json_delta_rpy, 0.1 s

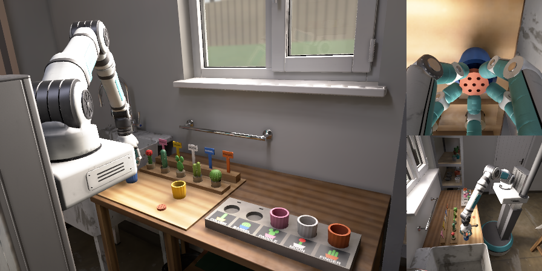R 526 384 858, 0 0 -100, 81 58 0, 31, tips 0 -24 146, 22 -8 146, 14 19 146, -14 19 146, -23 -7 146. Base. Camera -286 -651 1383, 76 57 -31, 58 -81 -7

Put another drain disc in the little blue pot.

{"arm": {"position": {"x": 0.1, "y": 0.1, "z": -0.8}, "grip": 0.10}}
